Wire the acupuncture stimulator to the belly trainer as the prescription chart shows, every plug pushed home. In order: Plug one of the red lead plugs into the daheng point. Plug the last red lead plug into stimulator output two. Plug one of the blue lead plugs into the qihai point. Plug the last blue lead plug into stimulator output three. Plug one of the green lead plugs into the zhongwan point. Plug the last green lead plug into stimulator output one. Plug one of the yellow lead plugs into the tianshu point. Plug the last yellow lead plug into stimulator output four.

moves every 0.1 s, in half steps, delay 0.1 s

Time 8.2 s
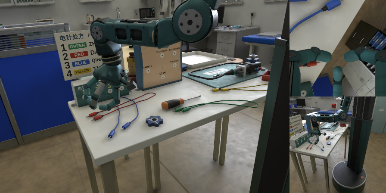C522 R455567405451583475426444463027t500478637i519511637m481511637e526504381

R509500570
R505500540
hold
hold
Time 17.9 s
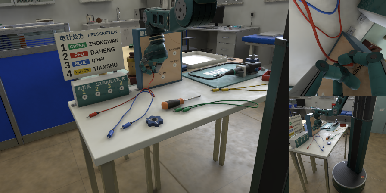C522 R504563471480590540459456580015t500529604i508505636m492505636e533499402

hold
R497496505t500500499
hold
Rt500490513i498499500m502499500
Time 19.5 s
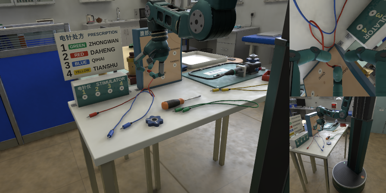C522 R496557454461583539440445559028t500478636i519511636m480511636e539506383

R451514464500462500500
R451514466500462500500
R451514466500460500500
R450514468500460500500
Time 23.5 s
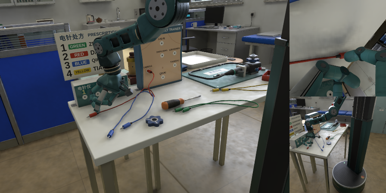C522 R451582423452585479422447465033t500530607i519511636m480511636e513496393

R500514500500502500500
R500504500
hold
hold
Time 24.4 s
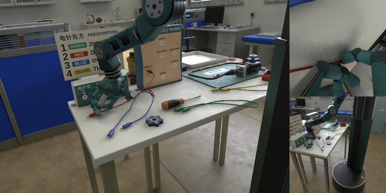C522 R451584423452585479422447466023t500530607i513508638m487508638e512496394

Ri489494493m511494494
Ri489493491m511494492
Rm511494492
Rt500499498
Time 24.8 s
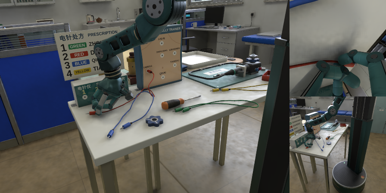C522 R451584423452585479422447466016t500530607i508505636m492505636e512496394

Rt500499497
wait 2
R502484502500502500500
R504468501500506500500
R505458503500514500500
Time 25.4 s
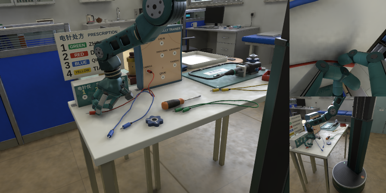C522 R451582423452585480422448467015t500529604i508505636m492505636e514497392

R509458502500524500500
R509464502500532500500
R508474500500536500500
R506482501500536500500
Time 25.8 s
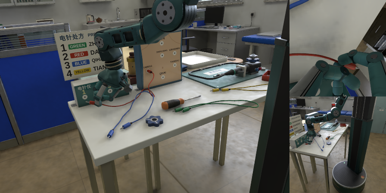C522 R453575424449585487417448479015t500528604i508505636m492504636e519500389

R506488501500538500500
R504490501500538500500
R506494501498538500500
R504496501498538502500
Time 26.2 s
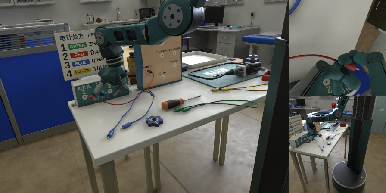C522 R454572424448585503415448505015t500529603i508505636m492504636e522502385

R504498501500538500500
R504500501500536500500
R504502501500536500500
R504502501500538500500
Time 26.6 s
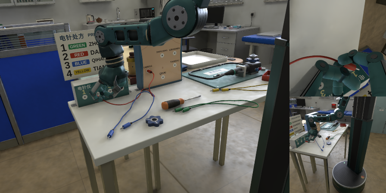C522 R455571425450585517419447527015t500529603i508505636m492504636e524503383

R503502503500538500500
R501502504500538500500
R501504506500538500500
R499504506498538498500
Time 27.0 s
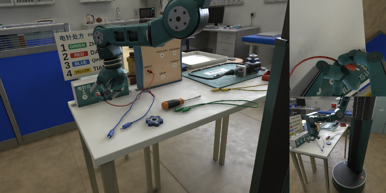C522 R456572426457585530430448548015t500529604i508505636m492504636e523503383

R500504508498536498500
R497504513498536498500
R495508515498538498500
R491510523495536497500
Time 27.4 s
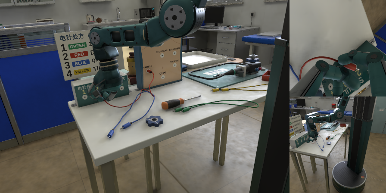C522 R456573428467586539445449566015t500529603i508505636m492504636e520501384

R488514529495532495500
R485514536493524495500
R485514534493514495500
R491508523
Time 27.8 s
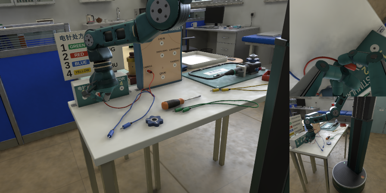C522 R454576435478589541458454578015t500528604i508505636m492504636e510495392

R496502509498502500500
R500500500
hold
hold
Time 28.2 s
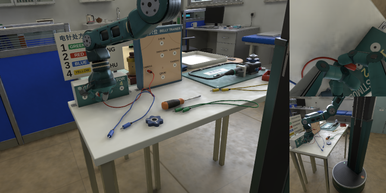C522 R453577436479589540459455580015t500529603i508505636m492504636e509494393

R498506502498498498500
R497514507
R496516509495498497500
R497514507495498497500
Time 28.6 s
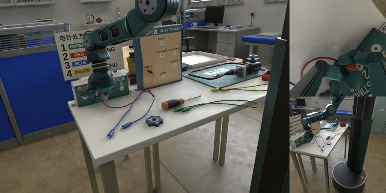C522 R452578437480590539459456580015t500529603i508505636m492504636e507493395

hold
hold
R500500498
hold
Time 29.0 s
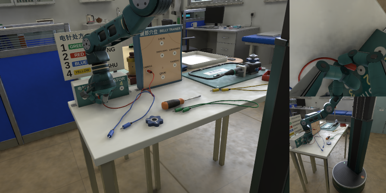C522 R452580438480591537457458580015t500529604i508505636m492504636e504490397

hold
R497500507
R496500511
R494498511
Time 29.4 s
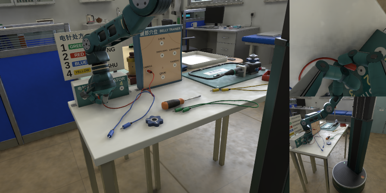C522 R452580438480591537457458580015t500529603i508505636m492504636e503488399

R495496507
R497490505
R500488502
R500484502
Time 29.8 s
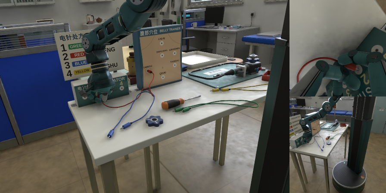C522 R451579440481591537457458580015t500528604i508505636m492504636e503488399

R499484504
R494488510
R492492512
R492492512t500500501
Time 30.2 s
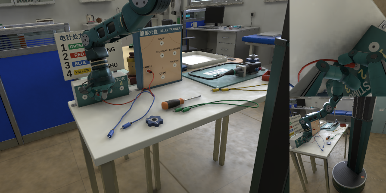C522 R451577440481591536457459580015t500529603i508505636m492505636e503489399

hold
Rt500501502
R494496510
hold
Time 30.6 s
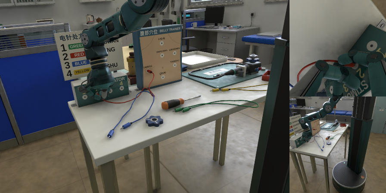C522 R451576440481591537457459580015t500529605i508505636m492505636e503488399

hold
hold
R492498512
R490498519
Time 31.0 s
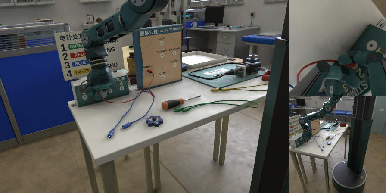C522 R451577441481591537457459580016t500530606i508505636m492505636e502487400

R485496526
R482494531
R481492533
R479490535
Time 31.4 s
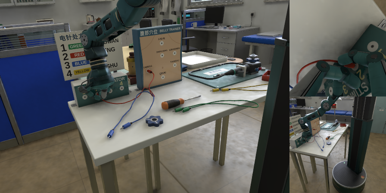C522 R451577441482592536456460581016t500530606i508505635m492505635e497481404

Rt500500501
R481488535e480466521
hold
Rt500499498
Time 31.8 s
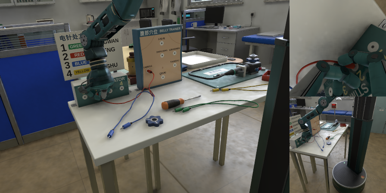C522 R450578441482592536456460580016t500530607i508505634m492505634e494476407

hold
R481488533e503500505
R482490529506502507500e527536484
R486488521510502508500e549564463
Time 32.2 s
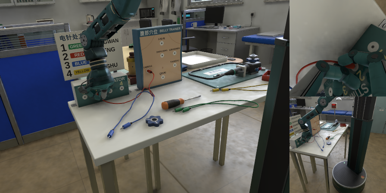C522 R450578441482591536457459580015t500529604i508505634m492505634e496480405

R491488514510500508500e549558461
R494490510510500506500
R497492505512500508500
R497494505512500508500
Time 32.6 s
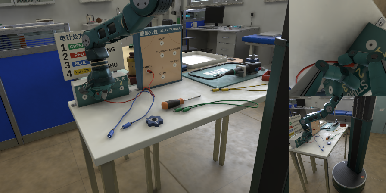C522 R451577442478588542459452578015t500529605i508505635m492505635e506492396

R494494510
R487494517
R485492524502500502500
R481490533
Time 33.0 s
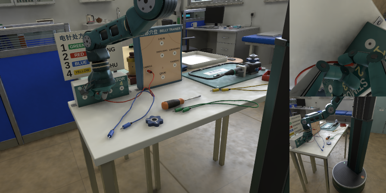C522 R451577442477587544459450576015t500529605i508505635m492505635e507492396

R476488540
R475488542
hold
R484490530
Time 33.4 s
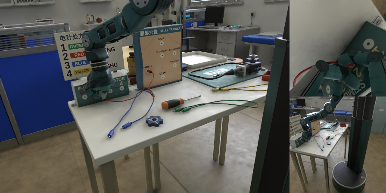C522 R450577443477587544458451576015t500529604i508505635m492505634e504489398

R491492516
R495494507503502503500
R497494507
hold
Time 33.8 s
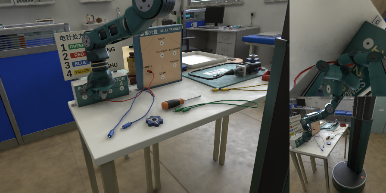C522 R450576443476586545459450576015t500529605i509505635m492505635e506492396

R496496509
R496496509
hold
Rt500482520i500500501m500500501
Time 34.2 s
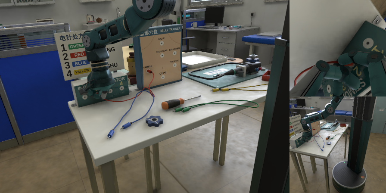C522 R450576443477586545460450576015t500529604i509505636m492505635e506492396

Rt500460531i505503501m494503501
R495490507502500502500t500458527i511507501m488507501
R497476505505500503500t500463516i513508501m485508501
R504464491509500504500t500473509i512507500m490506500
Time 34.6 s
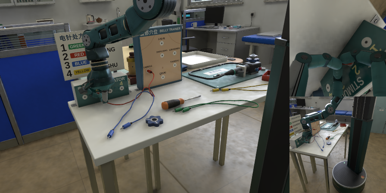C522 R449574443475585546460448575018t500488634i517510637m483510636e508493395

R522464462511496506500t500481504i504502500m497502500
R535464443514490507500t500492501i499499500m502499500
R538476442510478506500t500503499
R533490454505468503500t500507499i497498500
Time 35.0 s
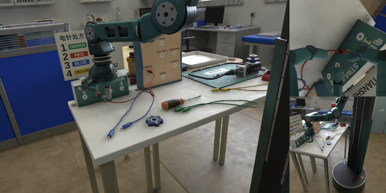C522 R455567434468580550457441568033t500472638i521512637m480511637e521502384

R527500465502462500500t500506499
R526504470500460500500
R525504472500460500500
R525504472500462500500
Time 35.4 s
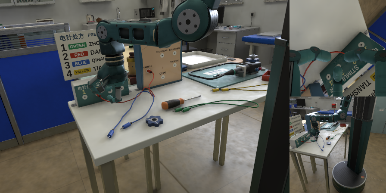C522 R460567427455580540440440553027t500478637i519511637m481511637e531505378

R525502472500462498500
R525502472500460498500
R521504475500462498500
R522504477500462498500
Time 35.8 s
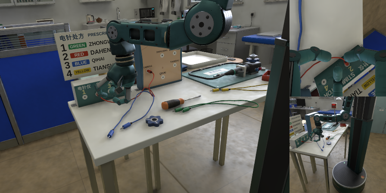C522 R464567421447581526427441535027t500478637i519511637m481511637e536507375

R522504477500462498500
R522504477500460498500
R522504477500460498500
R520502477500462498500
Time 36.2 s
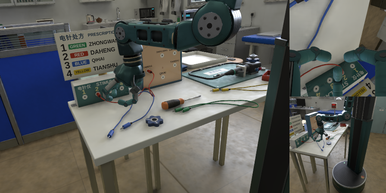C522 R469568416443581510420442513027t500478637i519511637m481511637e540507373

R520504477500462498500
R520504477500462498500
R520504477500462498500
R520504477500462498500
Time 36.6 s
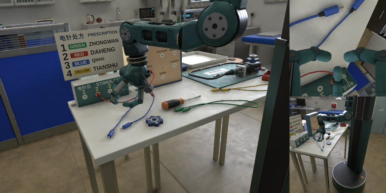C522 R472569412443582496418443494027t500478637i519511637m481511637e542507372

R520504477502460498500
R520502477502460498500
R520502479502462498500
R518504480500462498500
